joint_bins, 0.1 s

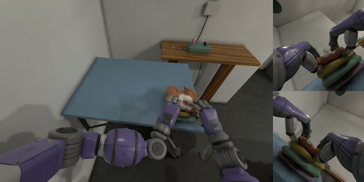R joints 9 18 1 99 -36 24 51, 500 -203 80, 84 28 -46, 42 21 88, 17, tips 15 28 125, 21 60 126, 4 60 126, -12 60 121. L joints 59 13 -91 88 -70 -66 106, 500 -119 90, 85 -26 -45, -41 20 -89, 22, tips 15 -26 124, 21 -65 125, 4 -62 126, -13 -63 122. Torso joints 460. Base. Head 8 48. Camera 151 11 545, 66 9 -74, 14 -99 0

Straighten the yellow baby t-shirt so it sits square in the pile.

128 128 128 128 128 128 128 14 128 130 127 128 126 127 128 126 127 128 128 128 128 129 127 129 128 127 128 37 128 126 128 128 129 128 128 130 128 128 129 128 128 128 128 128 128 128
